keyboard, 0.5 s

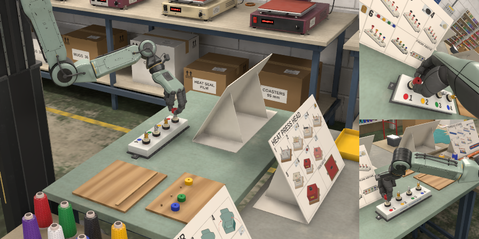R -37 891 1950, 1 100 1, 72 0 -69, 19, tips 19 38 149, 31 76 150, 8 75 150, -13 51 67. Base. Camera 988, -1 43 90, 100 2 0

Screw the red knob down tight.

> d2 r1 w1 e44 x15
